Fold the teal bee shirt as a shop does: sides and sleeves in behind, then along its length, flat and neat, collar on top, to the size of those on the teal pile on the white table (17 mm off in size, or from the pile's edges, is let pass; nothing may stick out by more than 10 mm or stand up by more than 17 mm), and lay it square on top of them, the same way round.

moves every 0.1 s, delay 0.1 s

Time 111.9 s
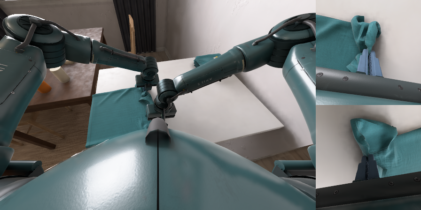C554 R498617308483599496404483478003e574529313 L482617364481594528597513523004e435531315 E500554

R504507499499500504500 L506507511491499504500
R504506498499500503500 L504506513491499504500
R503505499499500503500 L503505513492499503500
R503505499499500503500 L503504513493499503500
R502504499500500503500 L502503512495499503500
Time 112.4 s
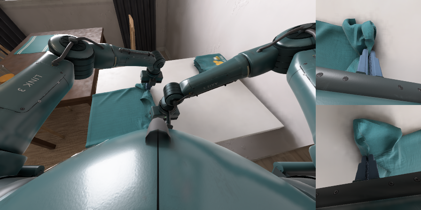C554 R499620307477597495405477479003e578532312 L485620369475596513595522521004e446538315 E500554

R502502499500500502500 L501502508496499502500
L500500504
hold
L500500501
hold
hold
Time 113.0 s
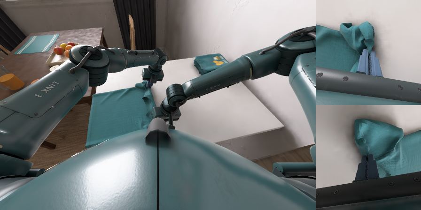C554 R500621307475597494406475479003e580533311 L485621372472596508594525521004e454544314 E500554

R500501500500500499510 L500500500501500499500
R501501500501500497500 L500501500501500497509
R501501500501500495500 L500501501501500495500
R501501501502500493510 L501501501501500493518
R501501501502500492500 L502501501502500492500
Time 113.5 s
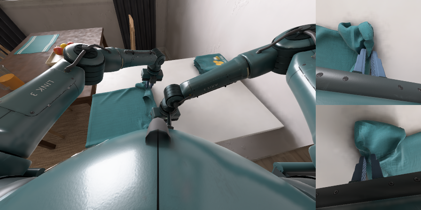C554 R500621307482598496404482478022e576532312 L485622373479597510596518522022e449543315 E500554

R502500501502500493506 L502501500502500492506
R502500500501500494500 L501501499501500494500
R501501500501500496500 L501501500500500496500
R500501500500500498500
hold
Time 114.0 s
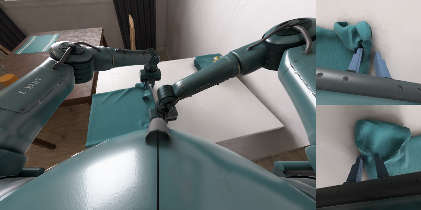C554 R501622307491600498403491478028e571530314 L486622373489599511597509522028e444542315 E500554

hold
R500499500 L501500499501500498500
L502500499502500495500e489494500
R501497501 L503500500503500492500
R502495501 L505500500504500490500
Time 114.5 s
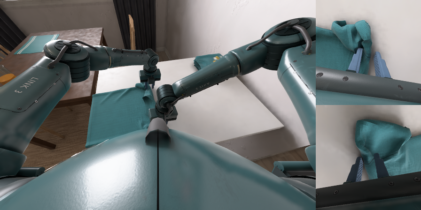C554 R501622307491600498403491478028e571530314 L487622373494599513598503522028e442541315 E500554

R503493501 L507500501505500488500
R505492500 L508500501505500488500
R507490501 L511500501503500492500
R509488501 L514500502502499495500
R513485501 L517501503502499496500
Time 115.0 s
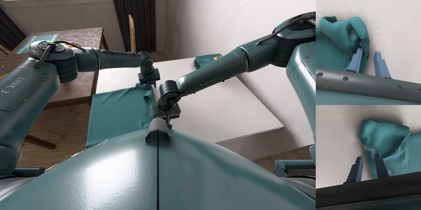C554 R504617308491600498403491478028e574527313 L492622373511597521596484522028e433541315 E500554

R515484501 L517501504502500497500
R517483502 L518500504502500497500
R518482502 L516499503502500497500
R518482501 L512500502502500497500
R517483501500500499500 L508500501502500497500e503499501
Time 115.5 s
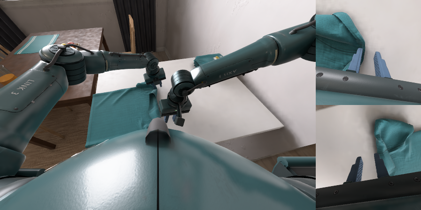C554 R514607308491600498403491478028e587520307 L501622375517595525595477522028e438544315 E500554

R517484502 L505497500
R516485502500500498500 L503494499501500500500
R516485502 L502490499
R516485501500500498500e510489490 L501485500502499500500
R516486501501500497500e510488490 L501481500
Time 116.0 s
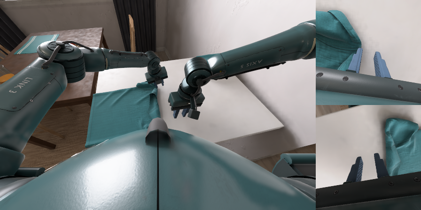C554 R522599309494600499403493478028e594516303 L503619375519595527595475521028e438542315 E500554

R516486501e511491489 L501479499501500501500
R517486502500500498500 L501476498501500501500
R517486502500500498500 L501473499
R516487502500500498500 L501473499501500500500
R514488501500500498500 L501475499
